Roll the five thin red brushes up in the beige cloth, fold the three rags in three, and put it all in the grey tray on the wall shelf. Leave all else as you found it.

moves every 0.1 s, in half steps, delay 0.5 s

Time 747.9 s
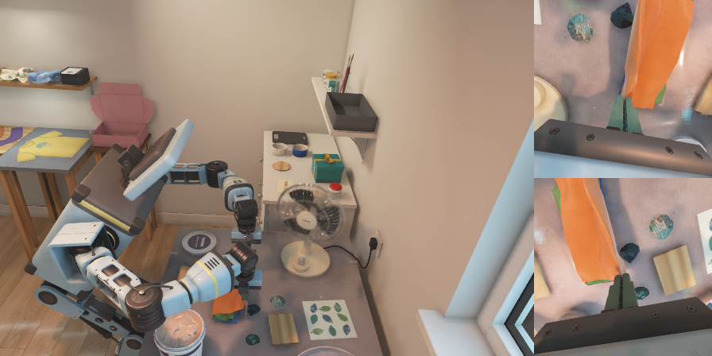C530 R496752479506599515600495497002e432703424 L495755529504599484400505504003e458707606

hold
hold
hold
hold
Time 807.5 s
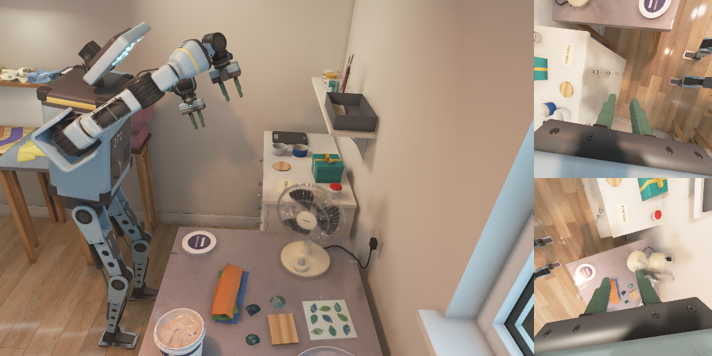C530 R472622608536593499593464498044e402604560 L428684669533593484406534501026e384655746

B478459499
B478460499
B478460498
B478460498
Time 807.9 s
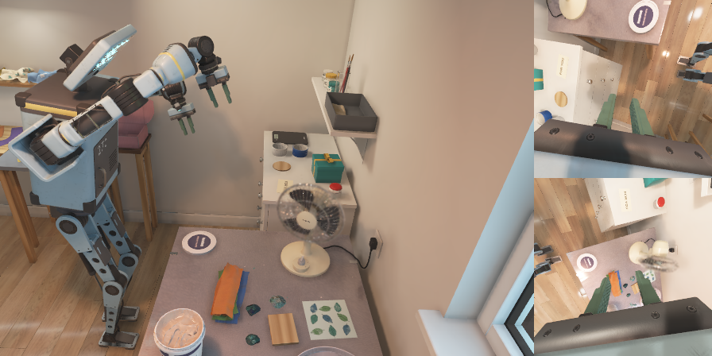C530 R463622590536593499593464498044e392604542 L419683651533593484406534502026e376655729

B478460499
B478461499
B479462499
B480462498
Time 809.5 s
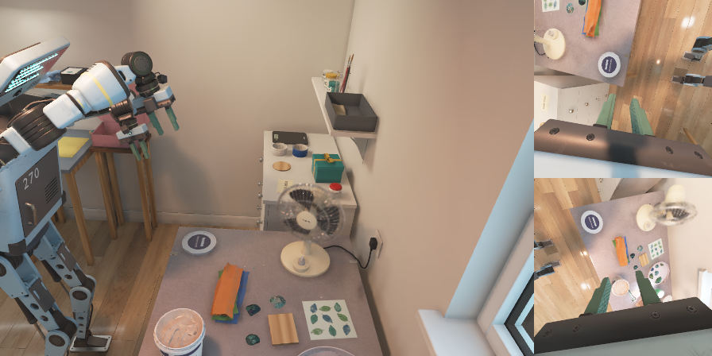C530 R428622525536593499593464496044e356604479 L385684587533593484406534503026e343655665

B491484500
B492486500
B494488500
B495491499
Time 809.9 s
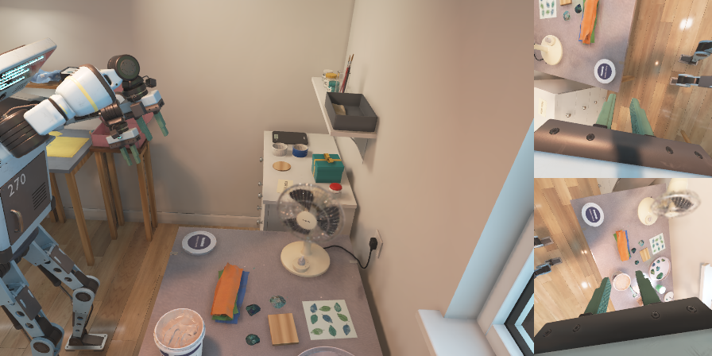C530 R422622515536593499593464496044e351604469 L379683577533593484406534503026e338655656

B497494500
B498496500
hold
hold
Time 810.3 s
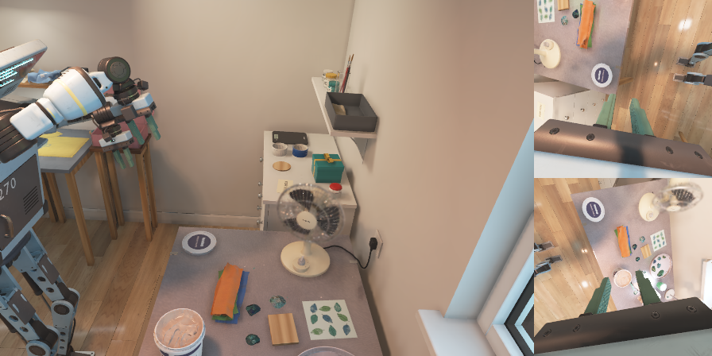C530 R419622509536593499593464496044e347604463 L376683571533593484406534503026e334655649

hold
R505508489502498499460 L524476487499500498474
R508516475507496498460 L548452473
R513518466509496496460 L559440463499502496500
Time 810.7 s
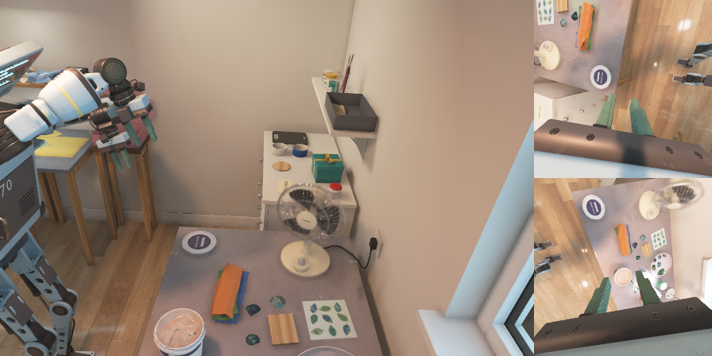C530 R418622507536593499593464496044e346604461 L375684569533593484406534503026e333655648

R513518466509498496500 L559440461499502496500
R510518469509498496500 L558440465497502495500
R509518473509496496500 L557442469498500493500
R511520474509496496500 L558446467498500493500
R513522472507496496500 L561448460
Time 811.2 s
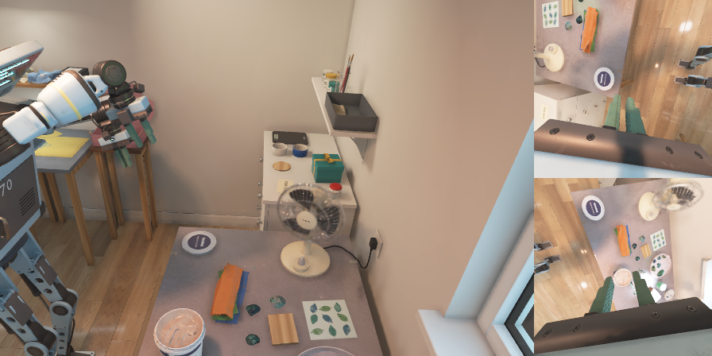C530 R419624504537593502593463496019e347605453 L381677566534592483407535503000e340652642

R516526475505496497500 L567454455499502496500
R518530478503498497500 L572462450499500494500
R519532482503500497500 L576468449
R516532483503498497500 L577470445499500496500
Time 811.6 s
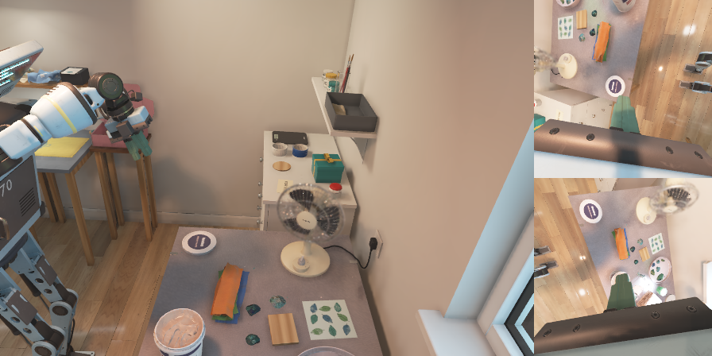C530 R421628498540591509592460496000e347608442 L394664558538591481408539504000e348646632

R519536482503498497500 L578472443499500494500
R519536482 L578472443
R519536482503500497500 L580472444499500496500
R518530486503498497500 L575472448499500496500
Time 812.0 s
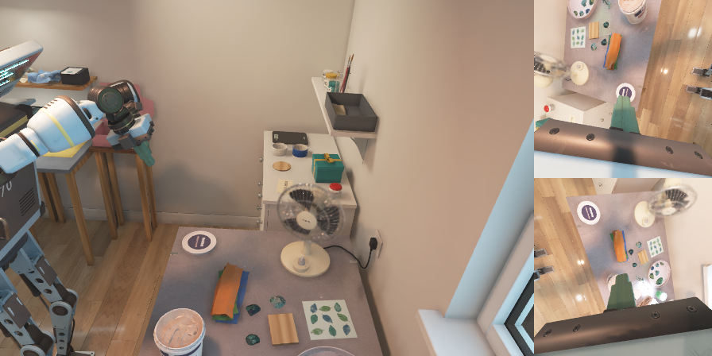C530 R425634492542590513591458496000e348612436 L409655548540590480409541504000e356640617

R511520490 L547484468
L515494489501500496500
R500500502 L501500502
hold
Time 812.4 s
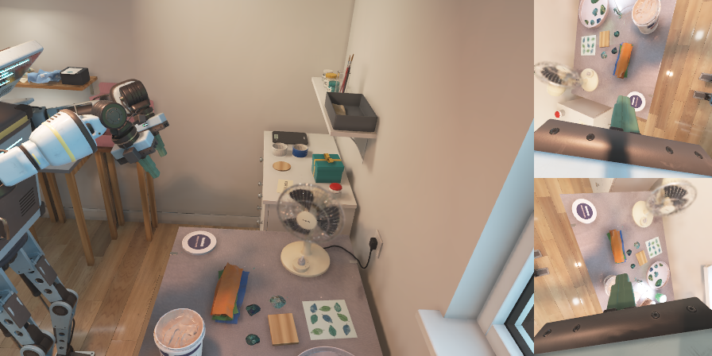C530 R429641489544588515590456496000e349617432 L426649536542589480410543504000e360634598

hold
hold
R500500498 L500500498
R500498498 L500500498
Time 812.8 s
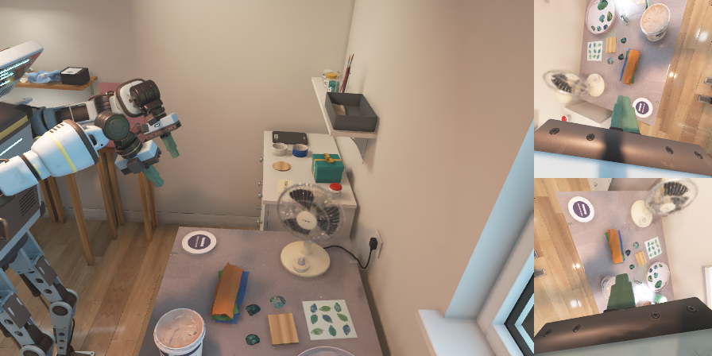C530 R431645487545588516589455496000e349619431 L434646530544588480411545504000e361631590

hold
L500500498
hold
hold
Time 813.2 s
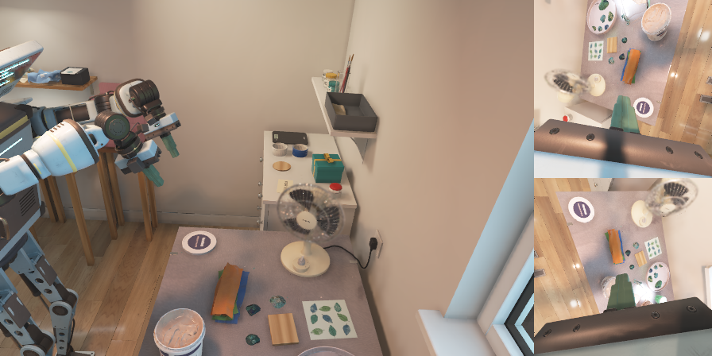C530 R431645487545588516589455496000e349619431 L434646530544588480411546504000e361631591

R500504500 L500502500
R502514500e505510495 L502512500500500502500e507508506
R504524499e513522491 L504524501e514518510
R504534499500500502500e520534486 L504534501e521530514
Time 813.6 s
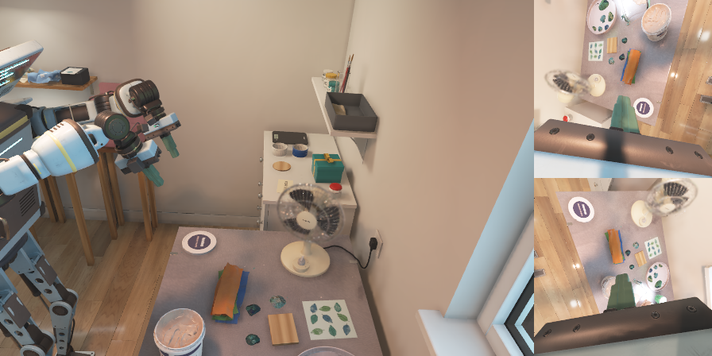C530 R431645487545588516589455496000e349619431 L434646530544588480411546504000e361631590

R504532501500500502500e523538483 L504532499500500502500e525534516
R500538500e525546481 L502538500e527542517
R500544500e524554479 L500544500e529550517
R500536502e521554482 L498536500e524548518
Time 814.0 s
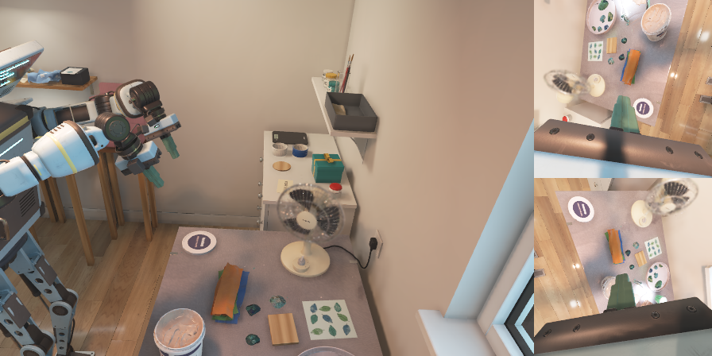C530 R431648487545588516589455496000e351621430 L434649530543588480410544504000e362634591

R498552500e523564483 L498552501e523558516
R500544500e518558486 L498544500e520552511
R498540500e515552489 L498540500e517548508
R498536500e512548493 L498536500e515542506
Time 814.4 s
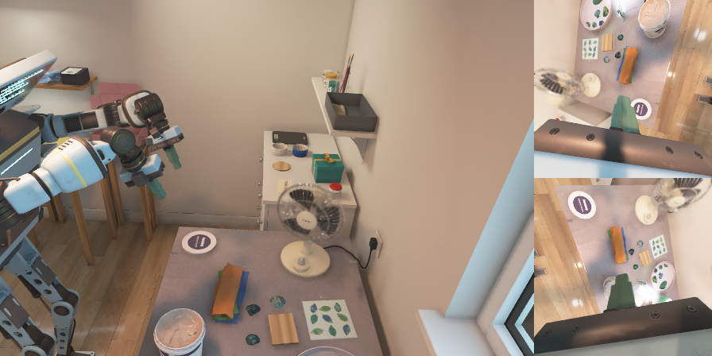C530 R432657487544588516590456496000e356631426 L435658530542588480410544504000e368643595

R500536502e512548495 L500536500e513542505
R498544501e514556495 L500544500e513550505
R500542500e512556495 L500542500e511550505
R500540500e510552494 L498538500e509548504
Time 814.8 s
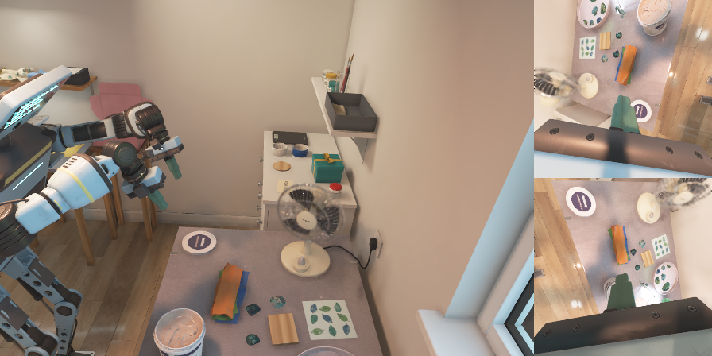C530 R432668487544589516590456496000e360644423 L435669530542588480410544504000e372655597

R498534500e507542496 L498534500e507540504
R498532501e505540495 L500532500500500498500e507536504
R500532500e507540498 L500534500e506538501
R500532500e505538497 L500532500e506534501
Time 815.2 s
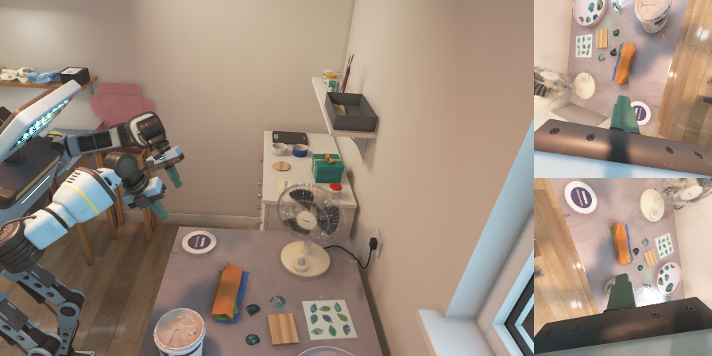C530 R432676487544588516590456496000e363656421 L435677530542588480410544504000e375665599

R500536500500500498500e505542495 L500536500e505538503
R500540500e507546496 L498540500e505542503
R500530500e505536497 L500530500e504532501
R500532500e506536499 L500530500e504532501
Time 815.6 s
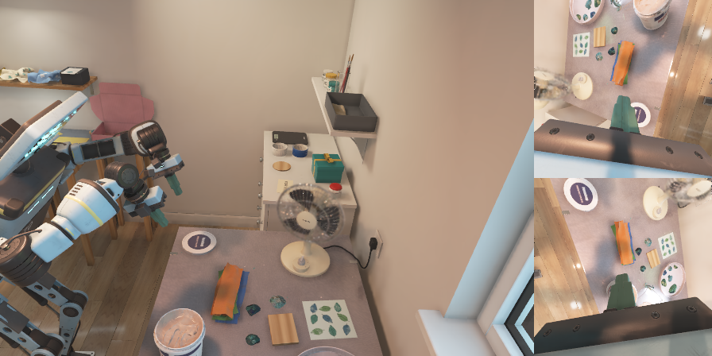C530 R431684487544588516590456496000e364665421 L434685530543588480410544504000e376673599

R500536500e507542498 L500536502e505538503
R500532500e506536499 L500532500e505534503
R500532500e504536499 L500534500e505534503
R500540500e507544498 L500540500e505540503
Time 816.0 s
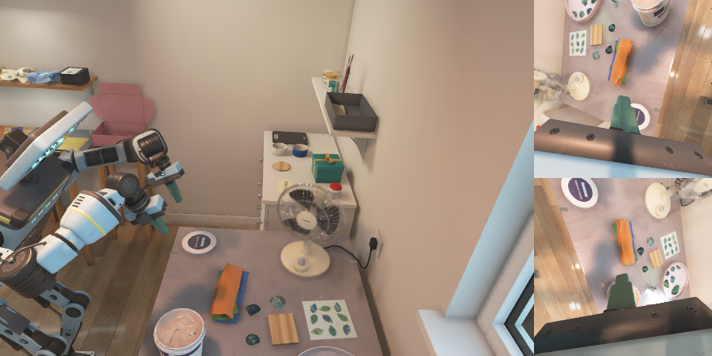C530 R431691487545588516589455496000e366673420 L434692530543588480411545504000e378681600

R500538500e507542498 L500538500e505540503
R500536502e505538497 L500536498e507538504
R500540502e507544498 L500540500e507540504
R500544500e509550498 L500544500e507544504
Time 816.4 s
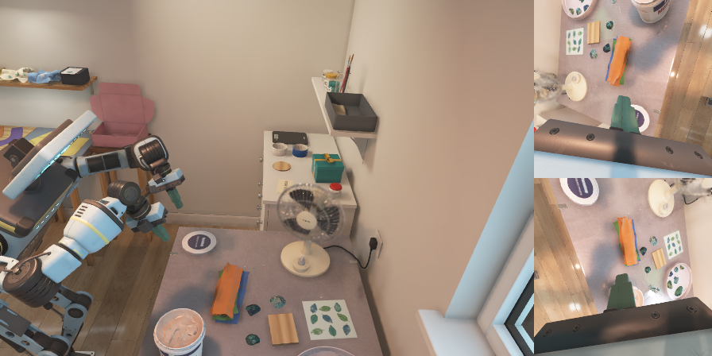C530 R431698487545588516589455496000e367681420 L434699530543588480411545504000e379688600

R502546500e509552496 L500546500e510548502
R500546500e509550496 L500546500e509548504
R500546500e509552496 L502546500e509546504
R500544500e511552497 L500544500e509548504
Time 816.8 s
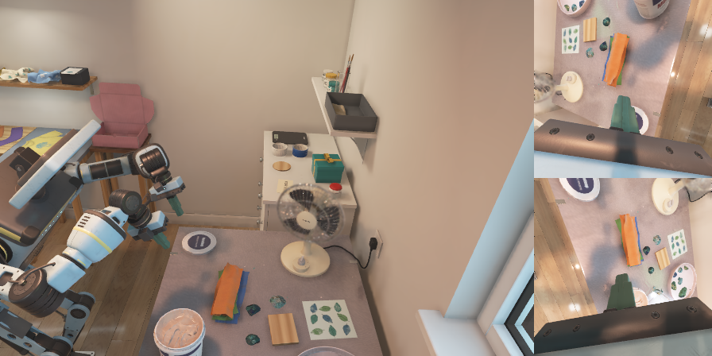C530 R431707487545588516589455496000e368691419 L434708530543588480411544504000e380697601

R500540500e511548499 L500540500e510544502
R500542500e511550497 L500540500e510544502
R500540500e511548497 L500542500e509544504
R500540500e511548497 L500540500e509544504
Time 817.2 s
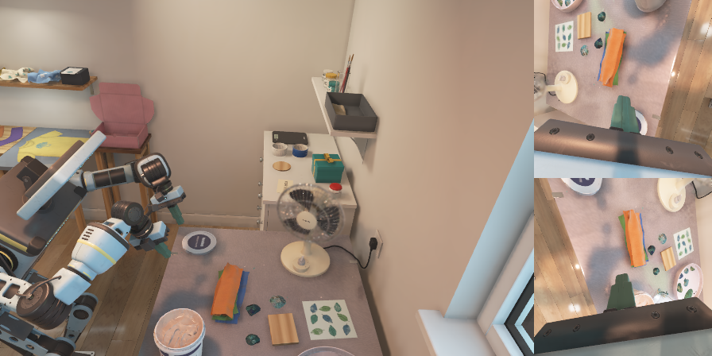C530 R431717487545588516589455496000e370702418 L434718530543588480411544504000e382707602

R500538500e511546497 L500538500e510542502
R500536500e511546499 L500534500e510540502
R500532500e511544499 L500532500500500498500e510538502
R500528502e510540500 L498528500e510534502
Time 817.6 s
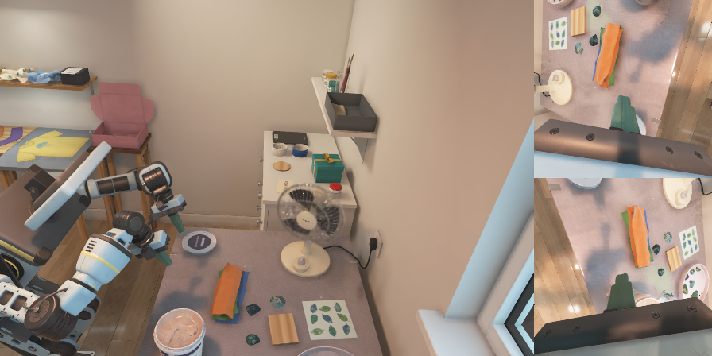C530 R431725487545588516589455496000e373712418 L434726530543588480411545504000e384716602

R498520500500500498500e512536501 L498522500e510530500
R498512500e508526502 L498512500e506518501
R498506500e506514501 Le502510499
hold
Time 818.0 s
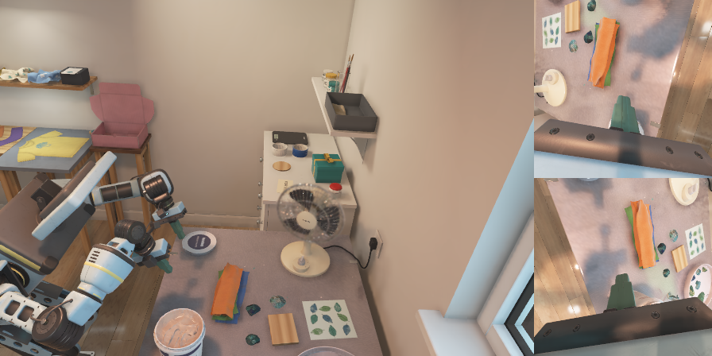C530 R431733487545588516589455496000e375722418 L434734530544588480411545504000e386725603

R500504500
hold
hold
R504506499 L504504499
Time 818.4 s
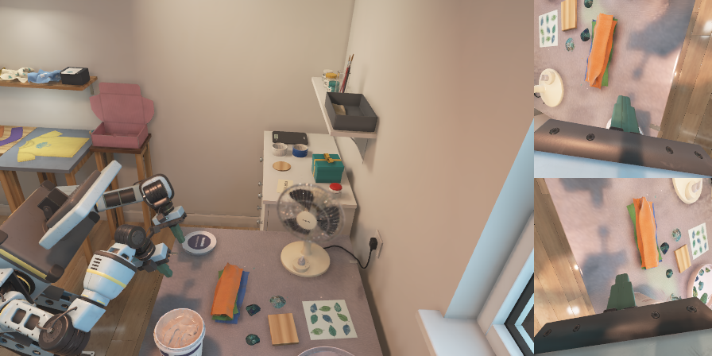C530 R431736487546587516589454496000e377727418 L434736530544588480411546504000e388729602

R527518498499500498500 L530518497499500498500
R552532498499500496500 L555532493499500496500
R564542499499500496500 L570540493499500494500
R566540498499500494500 L570540493499500494500
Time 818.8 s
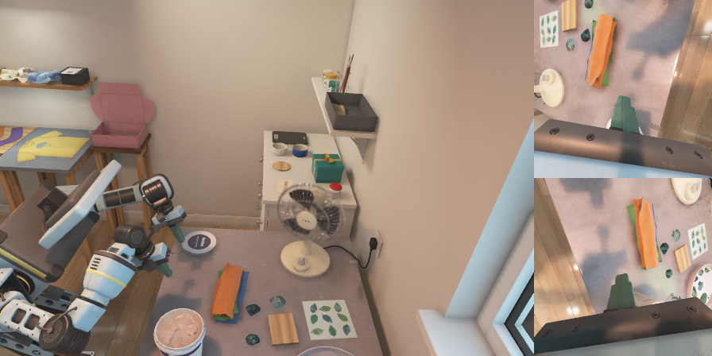C530 R431736487546587516589454496000e377727418 L434737530544588480411545504000e388729602

R565540497499500494500 L568540492499500494500
R565540497499500494500 L568538492499500494500
R565540497499500494500 L570540493499500494500
R565538495499500494500 L570538493499500494500
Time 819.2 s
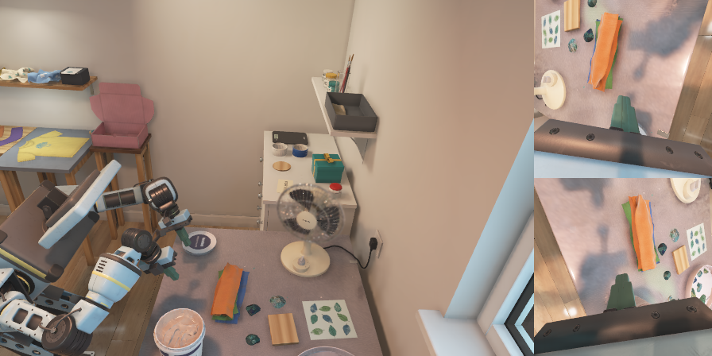C530 R440741487547587516588453496000e378730420 L444742529546586480412548504000e389732600

R563534495499500494500 L568534492499500494500
R563532495 L566532492
R565530495501500496500 L565532494499500496500
R563532495501500496500 L565530494499500496500
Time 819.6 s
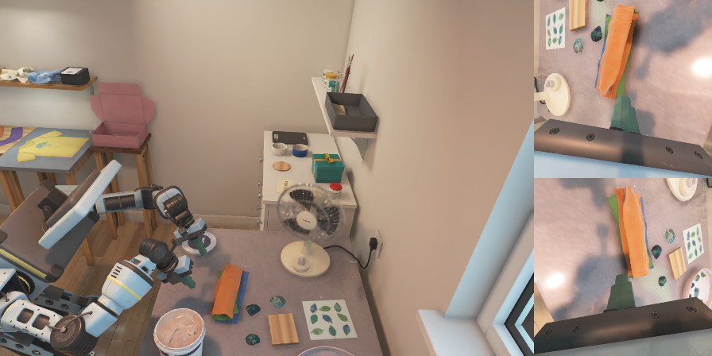C530 R454750486551585516586449497000e381735423 L458750527549584479414551504000e390736595

R559530496499500496500 L559528494499500496500
R550528496499500496500 L551526494501500496500
R537526499 L540528496
R527528498 L528526497
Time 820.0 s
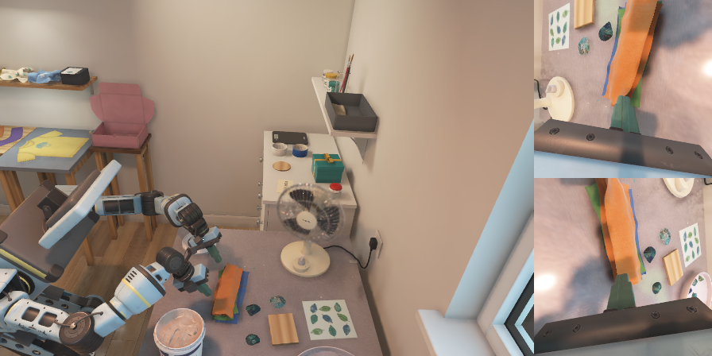C530 R468757485553583516584446497000e383738430 L473758526552583479416554503000e391738586

R516526500 L517526498
R509524498 L513524499
R504514499 L506514499
hold
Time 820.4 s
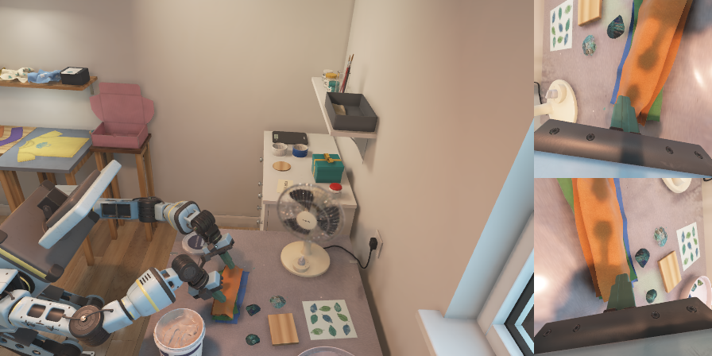C530 R479763485555582516583445497000e386740437 L484764525554582479417555504000e391737575

hold
hold
hold
hold
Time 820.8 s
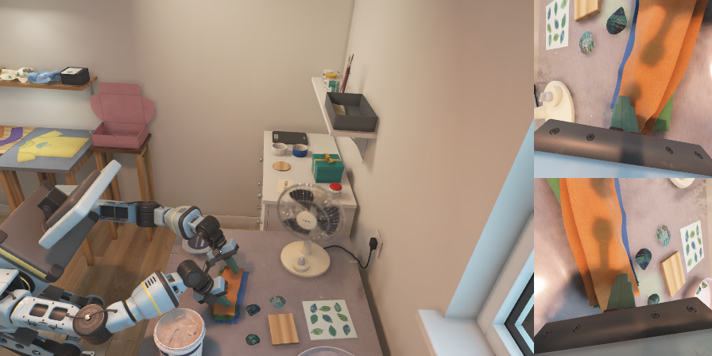C530 R482768484555582516583444497000e386742438 L487768525554582479417556504000e390738570

R500500502
L500500502
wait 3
R500504502496504509500 L498504500494504501500
R499508504489506520500 L498506500487508501500
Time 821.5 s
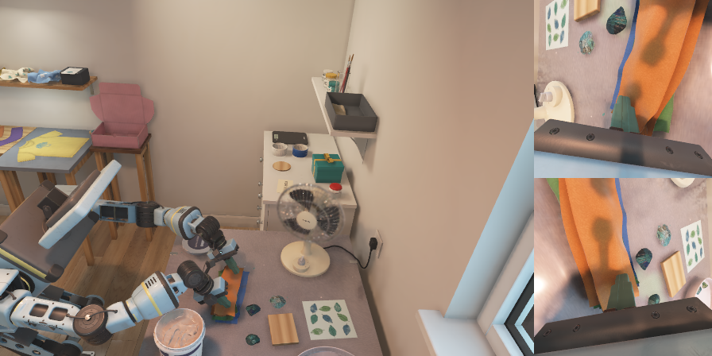C530 R481768485555582516583444497000e386742438 L487768525554582479417556504000e390739571

R499508506486508523500 L500508502484510500500
R497508503488508522500 L500508500485510501500
R498510500492504515500 L500510500492506500500
R498512500 L498510500
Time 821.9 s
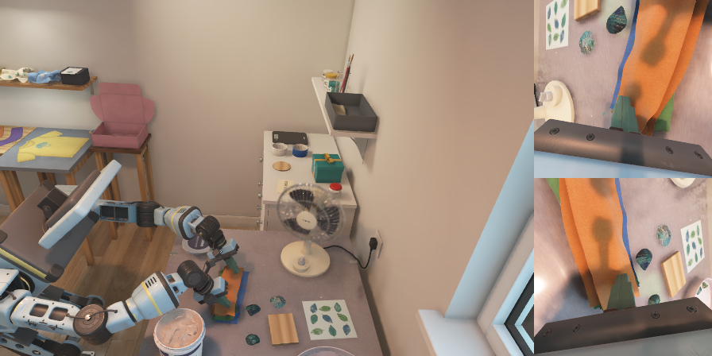C530 R481768484555582515583445496000e387741440 L487768525554582479417556504000e390739572

R500512498 L500512500
R500512500 L500512500
R500514500 L500512500
R500514500 L500510500
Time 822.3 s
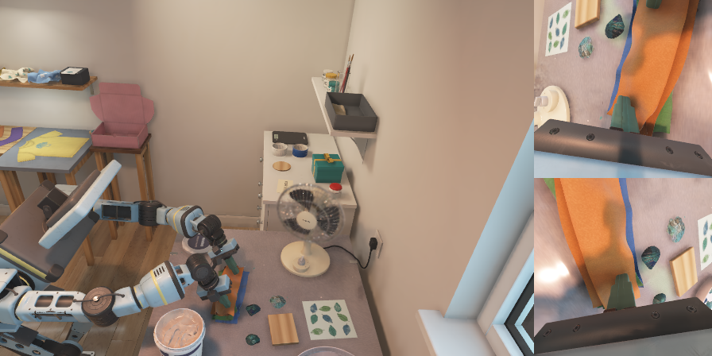C530 R481769486542591506591459496000e388736456 L487770525552579467417556504000e391743578

L500510500
L502508500
hold
hold
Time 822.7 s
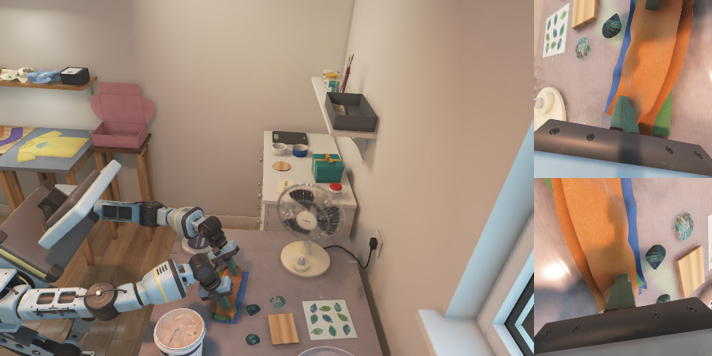C530 R481772486541591505591460497000e388737455 L486772525552579467417556503000e391744578

hold
hold
R496506499 L496506501
R492506500 L489506503
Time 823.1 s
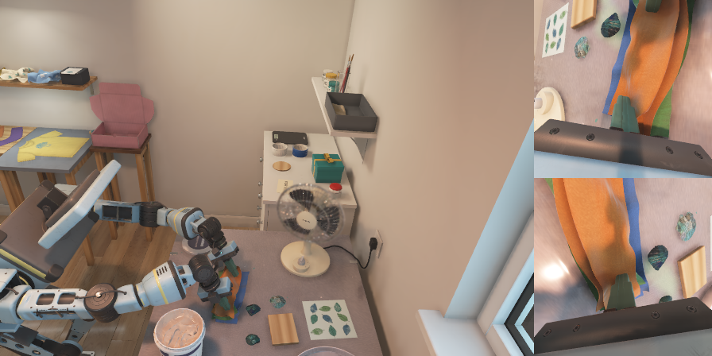C530 R481773486541591505591459497000e388738455 L486773525552578466417556503000e391745578

R489504501 L487506503
R487504501 L487504503
R487506501 L489504503
R487504503 L487504503
R479504503 L476504504
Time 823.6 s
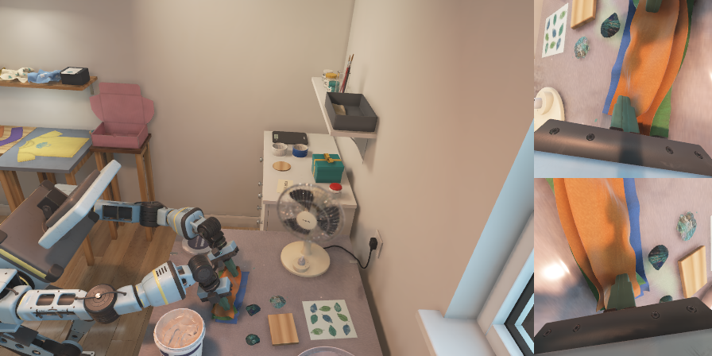C530 R480773486541591505591459497000e388738453 L485773525552579467417556503000e391745581

R468504504 L464504505
R462504505 L459504506
R461506507 L459504506
R463506507 L459504506
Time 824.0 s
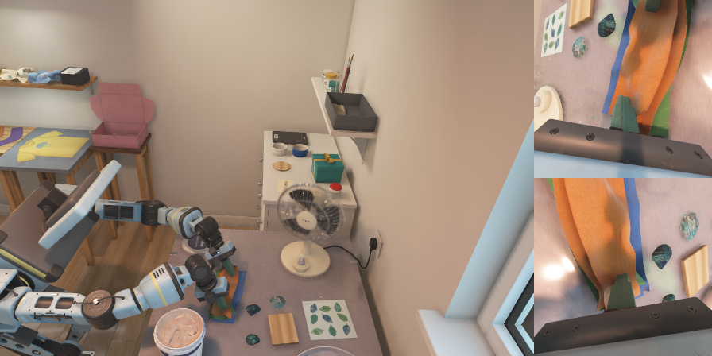C530 R477773486541591505591459497000e388739449 L483773526552578467417556503000e391747585

R463504507 L459504506
R462504505 L459504506
R462504505 L459504506
R461504507502500500500 L459504506
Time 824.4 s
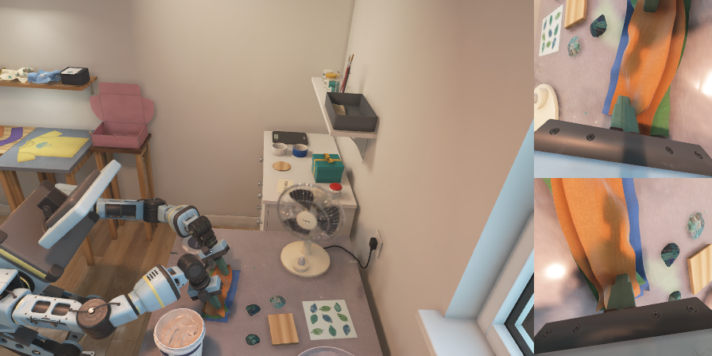C530 R470773487541591504591459497000e387741441 L475773527552578467418556503000e390750594

R461504507 L457504506
R461504507501500502500 L457504506
R466504506 L461504507
R478504505 L476504504
